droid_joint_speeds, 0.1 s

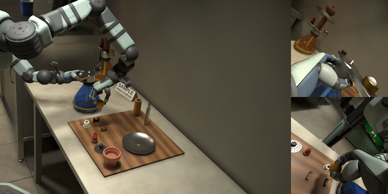R joints 115 15 -46 96 -65 -49 -134, 327 -382 143, 0 -1 -100, -63 78 -1, 23, tips 13 21 104, 20 57 106, 5 56 105, -8 35 47. L joints 62 -3 53 69 -49 21 -16, 467 -235 156, -1 -100 1, -100 1 -1, 50, tips 14 -6 105, 18 -69 105, 4 -69 105, -10 -67 102. Torso joints 725. Base. Camera -751 -937 834, 84 28 -46, 39 -91 15

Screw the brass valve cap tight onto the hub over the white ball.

[0.23, -0.99, 0.06, 0.06, -0.19, -0.44, -0.41, 0.91, 0.000, 0.000, 0.000, 0.000, 0.000, 0.000, 0.000, 0.000, 0.000, 0.000, 0.000, 0.000, 0.00, 0.00, 0.00, 0.00, 0.00, 0.00, 0.00, 0.56, 0.000, 0.000, 0.000, 0.000, 0.000, 0.000, 0.000, 0.000, 0.000, 0.000, 0.000, 0.000, 0.000, 0.000, 0.000, 0.00]
